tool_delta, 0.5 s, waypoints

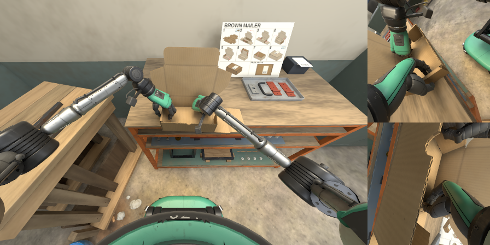R 113 479 424, 54 75 38, -75 23 62, 0, tips 14 34 124, 20 46 122, 5 50 123, -12 50 120, -28 51 109. L -99 448 372, -14 99 5, -99 -14 5, 30, tips 15 -34 124, 24 -79 126, 6 -78 126, -10 -40 66, -22 -39 60. Base. Head 0 46. Camera 495, 0 81 59, 100 0 0

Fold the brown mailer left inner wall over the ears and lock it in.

R511500516502502498500t503520493i501498499m499500500r500500500l500500500 L498502503500500500496t500496501i500501500m500501500l500500500 B500500500 E501500
